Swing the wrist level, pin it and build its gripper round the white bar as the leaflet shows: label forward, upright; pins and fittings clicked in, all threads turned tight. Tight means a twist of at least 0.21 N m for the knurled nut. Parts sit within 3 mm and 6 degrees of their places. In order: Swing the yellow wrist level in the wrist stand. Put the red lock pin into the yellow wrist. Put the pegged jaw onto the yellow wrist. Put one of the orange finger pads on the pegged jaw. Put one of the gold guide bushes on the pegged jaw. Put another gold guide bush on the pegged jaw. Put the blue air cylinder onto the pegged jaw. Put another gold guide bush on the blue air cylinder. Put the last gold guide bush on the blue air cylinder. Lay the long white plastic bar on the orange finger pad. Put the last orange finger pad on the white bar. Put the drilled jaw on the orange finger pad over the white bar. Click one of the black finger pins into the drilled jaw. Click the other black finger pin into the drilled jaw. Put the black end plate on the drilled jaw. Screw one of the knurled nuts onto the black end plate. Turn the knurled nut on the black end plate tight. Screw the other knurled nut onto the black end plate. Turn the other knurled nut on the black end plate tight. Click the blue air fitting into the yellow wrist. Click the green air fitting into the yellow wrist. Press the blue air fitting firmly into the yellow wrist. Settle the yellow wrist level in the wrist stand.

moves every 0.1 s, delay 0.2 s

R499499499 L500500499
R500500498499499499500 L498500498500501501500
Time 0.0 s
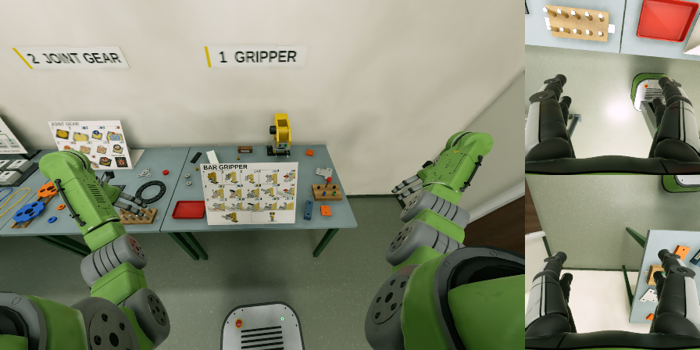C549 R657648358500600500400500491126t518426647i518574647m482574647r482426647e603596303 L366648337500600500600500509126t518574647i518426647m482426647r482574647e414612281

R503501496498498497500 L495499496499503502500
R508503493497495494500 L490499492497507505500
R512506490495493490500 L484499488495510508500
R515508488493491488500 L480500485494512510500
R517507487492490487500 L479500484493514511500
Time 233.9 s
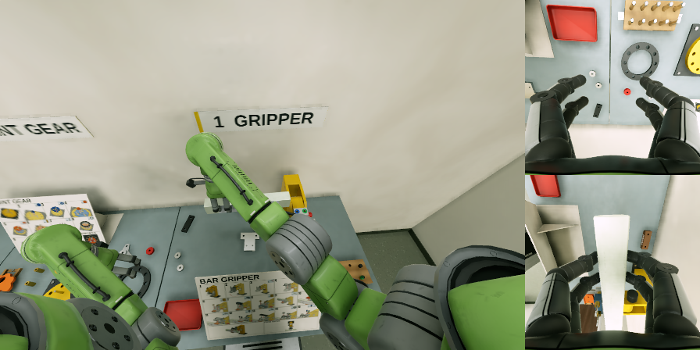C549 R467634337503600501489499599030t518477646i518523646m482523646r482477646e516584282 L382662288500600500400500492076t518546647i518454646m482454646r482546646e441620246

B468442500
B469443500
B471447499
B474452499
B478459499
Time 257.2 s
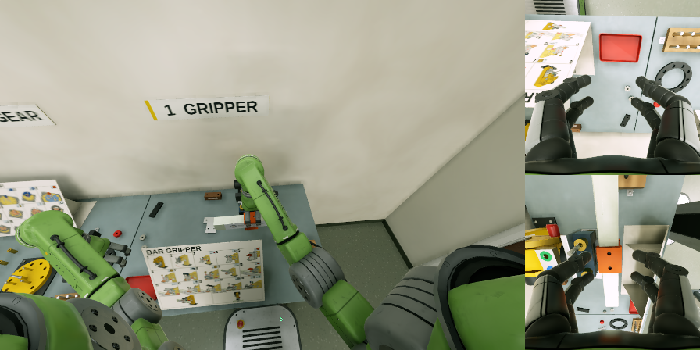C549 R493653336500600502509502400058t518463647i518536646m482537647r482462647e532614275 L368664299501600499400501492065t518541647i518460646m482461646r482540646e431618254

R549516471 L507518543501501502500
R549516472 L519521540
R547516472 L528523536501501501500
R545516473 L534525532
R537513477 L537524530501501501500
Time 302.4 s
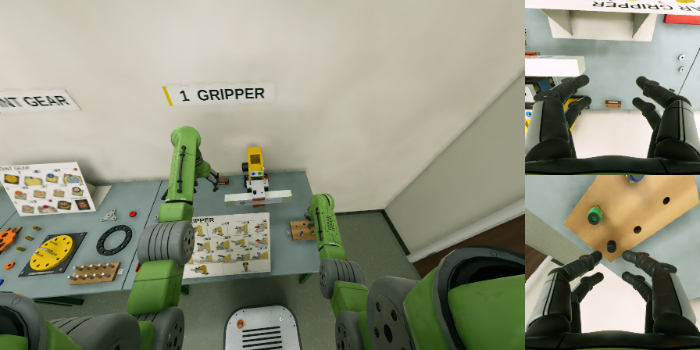C549 R571717363515597521419500558026t519479647i518521647m482522646r482478646e552633276 L440647365499600502400499492067t518541647i518459647m482459647r482541647e446601289

R499506499t500505500i500495500m500496500r500504500
Rt500505500i500495500m500496500r500504500
R500500498t500505500i500495500m500496500r500504500
Rt500500499i500499500m500496500r500504500
Rt500499499i500500499m500496500r500504500
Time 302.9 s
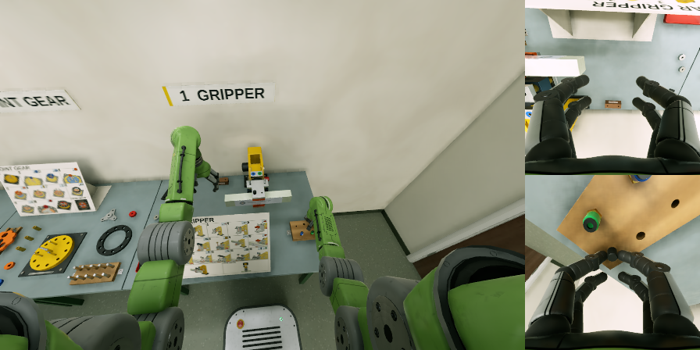C549 R571721363515597521419500558012t519486647i518515647m482515646r482484646e552633277 L440647365499600502400499492067t518541647i518459647m482459647r482541647e446601289

Rm500495500r500504500
Rm500495500r500504500
Rm500495500r500504500
Rm500495500r500504500
Rm500496500r500505500
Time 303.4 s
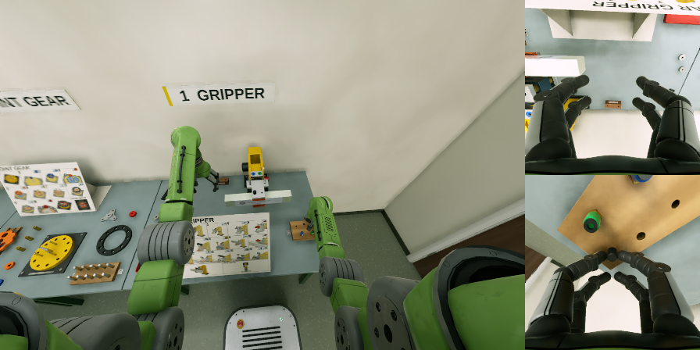C549 R571721362515597521419500558014t519485646i518515646m482509647r482490646e552634277 L440647365499600502400499492067t518541647i518459647m482459647r482541647e446601289

Rt500504499i500495499m500495498r500505498
Rt500513494i500481492m500482490r500518490
Rt500522490i500470484m500471481r500529482
R500497499t500523488i500467481m500468478r500532479
R500493499
R500489499t500522488
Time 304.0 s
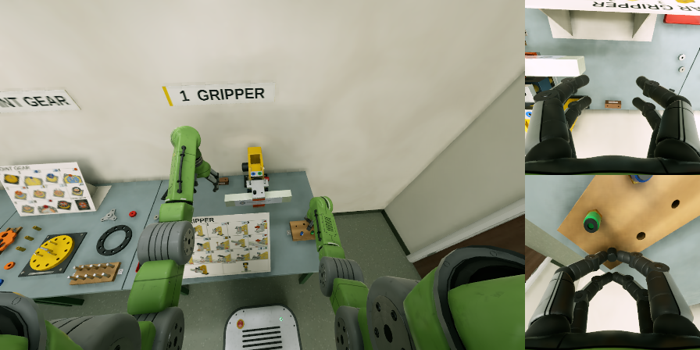C549 R571721362515597521419500558009t519488646i518512646m482505646r482495645e552634277 L440647365499600502400499492067t518541647i518459647m482459647r482541647e446601289

R500485499
R500483500
R499485499
R500489499
R500493499
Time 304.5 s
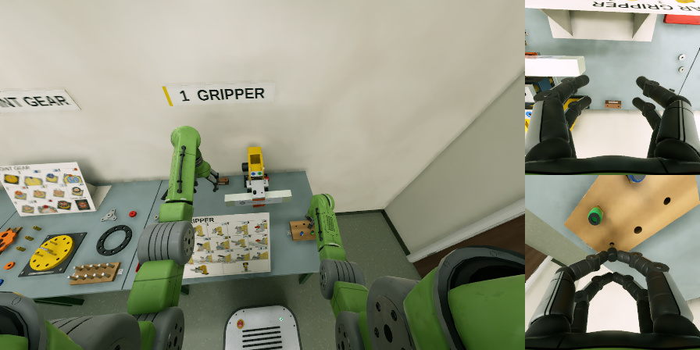C549 R571715362515597521419500558008t519488646i518512646m482505645r482495645e552633275 L440647365499600502400499492067t518541647i518459647m482459647r482541647e446601289

hold
hold
hold
R497492501
R493483503
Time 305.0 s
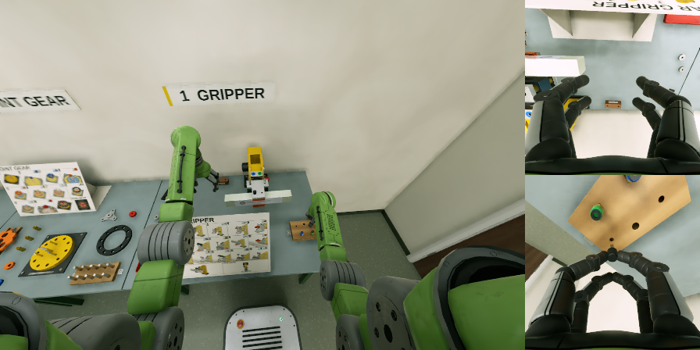C549 R571712362515597521419500558008t519488646i518512646m482505645r482495645e552632275 L440647365499600502400499492067t518541647i518459647m482459647r482541647e446601289

R487471506
R483461508
R480454510
R479451511
R478450511500500501500
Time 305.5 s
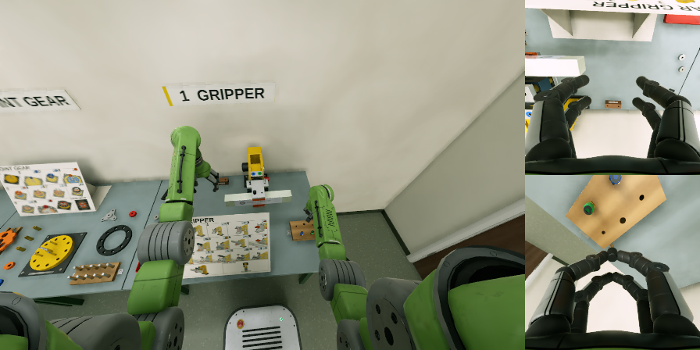C549 R566701365515597521419500558008t519488646i518512646m482505645r482495645e551629275 L440647365499600502400499492067t518541647i518459647m482459647r482541647e446601289

R478449511
R478450511
R478450511500500500500
R476451511
R473452509500500501500
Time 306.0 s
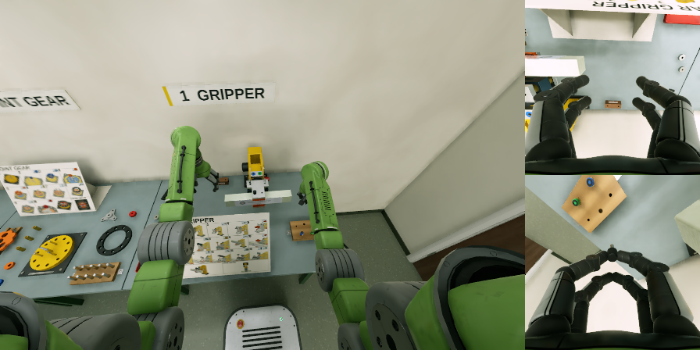C549 R555675371514596522419499558008t519488646i518512646m482505645r482495645e548621280 L440647365499600502400499492067t518541647i518459647m482459647r482541647e446601289

R466457506
R459464502
R453474498500500500500
R449482494501500501500
R447491491
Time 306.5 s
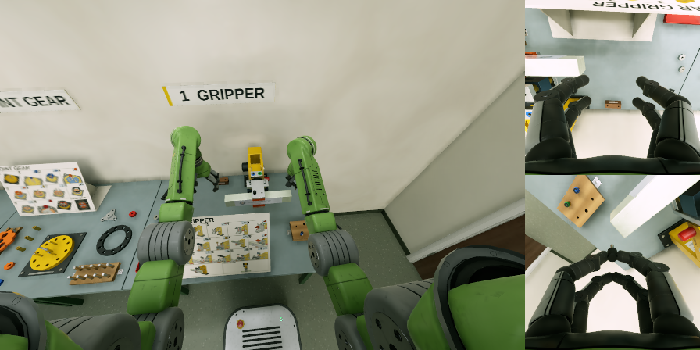C549 R539652376514596523419498558008t519488646i518512646m482505645r482495645e542610287 L440647365499600502400499492067t518541647i518459647m482459647r482541647e446601288

R447496489
R450499488
R456500489
R469502492
R483503495501500501500
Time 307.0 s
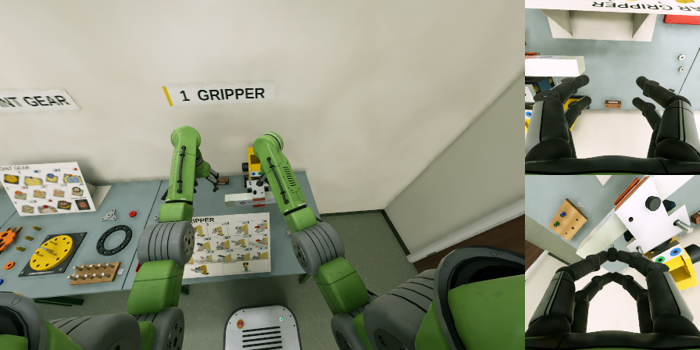C549 R511647372514596523419498558008t519488646i518512646m482505645r482495645e532606288 L440647365499600502400499492067t518541647i518459647m482459647r482541647e446601289

R493504498
R499505499500500501500
hold
hold
hold
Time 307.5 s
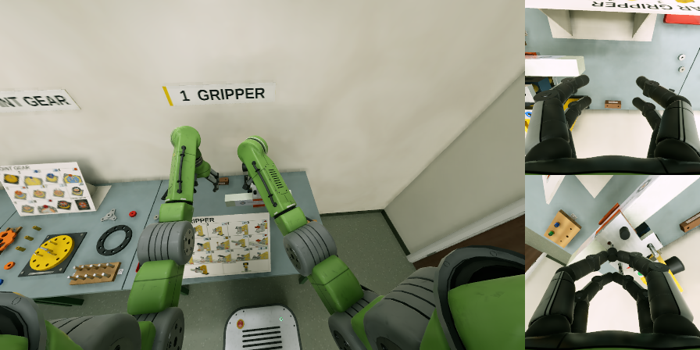C549 R502649370513596524419497558008t519488646i518512646m482505645r482495645e528605288 L440647365499600502400499492067t518541647i518459647m482459647r482541647e446601289

hold
hold
R501499498
R502499498
hold
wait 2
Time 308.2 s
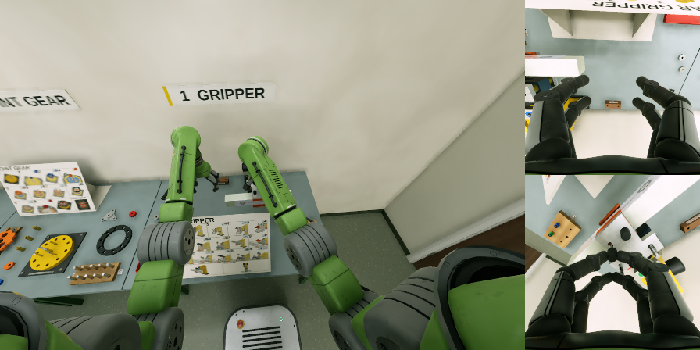C549 R502649370513596524419497558008t519488646i518512646m482505645r482495645e528606287 L440647365499600502400499492067t518541647i518459647m482459647r482541647e446601288

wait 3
R501501498500499500500
R502503498
R502504499500499499500
R501504499
R501505499
